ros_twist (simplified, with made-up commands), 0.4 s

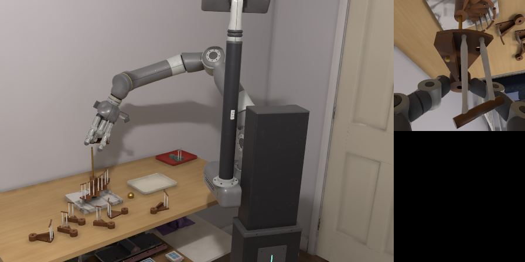R 437 595 303, -2 50 -86, -100 -2 1, 21, tips 0 -22 175, 30 99 175, 0 22 177, -30 99 175. Base. Camera -1366 643 873, 92 -26 -29, -26 -96 4

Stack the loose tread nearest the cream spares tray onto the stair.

twist: {linear: {x: 0.002, y: 0.004, z: -0.070}, angular: {x: 0.03, y: 0.00, z: -0.02}}
gripper: {position: 0.006}
thumb: {thumb_x: 0.000, thumb_y: 0.000, thumb_z: 0.000}
index: {index_x: 0.000, index_y: 0.000, index_z: 0.000}
middle: {middle_x: 0.000, middle_y: 0.000, middle_z: 0.000}
ring: {ring_x: 0.000, ring_y: 0.000, ring_z: 0.000}
cmd_vel: {linear: {x: 0.000, y: 0.000}, angular: {z: 0.000}}
